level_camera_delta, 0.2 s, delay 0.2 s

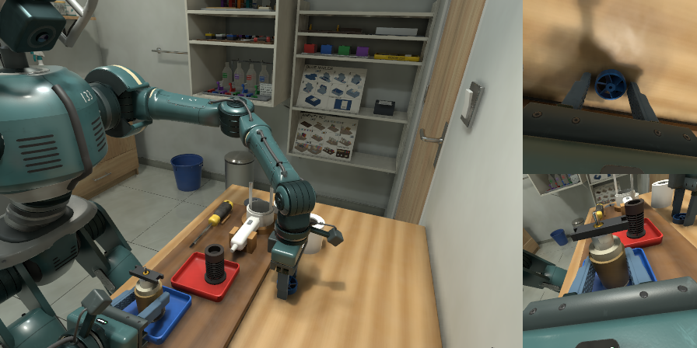R -185 441 408, 35 21 91, 93 1 -36, 45. L 73 495 504, 0 100 -1, -38 -1 -93, 58. Base. Camera 508, 1 43 90, 100 -3 0

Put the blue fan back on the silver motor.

R500501500500500500488 L500500500500500500474 B500500500
